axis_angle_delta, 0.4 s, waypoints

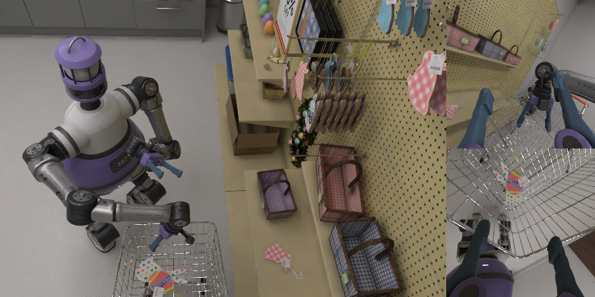R 563 -131 925, -19 -25 -95, -6 -96 26, 100. L 445 26 1089, 99 -3 13, -11 -73 68, 100. Camera 1007 -469 2306, -33 48 -81, 76 65 8

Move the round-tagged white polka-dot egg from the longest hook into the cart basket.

done
